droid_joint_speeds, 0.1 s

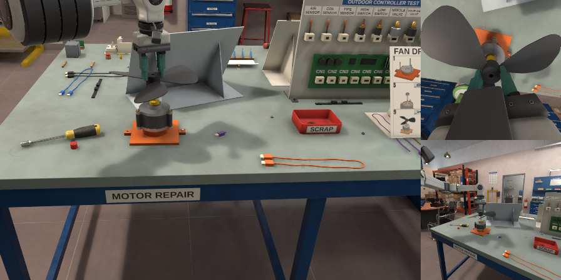R joints -46 80 89 94 -80 -92 -82, 812 -27 1080, 0 0 -100, 56 -83 0, 40. Torso joints 566. Base. Camera -211 -298 1479, 86 8 -51, 11 -99 4

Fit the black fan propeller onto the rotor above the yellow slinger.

[0.00, -0.03, 0.02, 0.00, 0.03, 0.02, 0.00, 0.68, 0.000, 0.000, 0.000, 0.00]
